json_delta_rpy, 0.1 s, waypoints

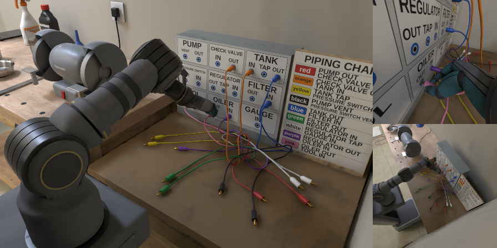R 651 51 61, 63 0 -78, -1 -100 0, 3, tips 16 28 104, 13 48 105, 6 38 53. Base. Camera -118 -407 550, 69 51 -51, 59 -81 -1

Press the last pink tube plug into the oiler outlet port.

{"arm": {"position": {"x": 7.7, "y": 0.9, "z": 0.8}, "rotation": {"roll": 0.0, "pitch": 0.0, "yaw": -2.0}, "grip": 0.00, "thumb": {"thumb_x": 2.9, "thumb_y": 24.4, "thumb_z": -10.8}, "index": {"index_x": 5.0, "index_y": -25.0, "index_z": -13.0}, "middle": {"middle_x": 0.0, "middle_y": 0.0, "middle_z": 0.4}}, "base": {"forward": 0.0, "left": -0.8, "turn_left": 0.0}}
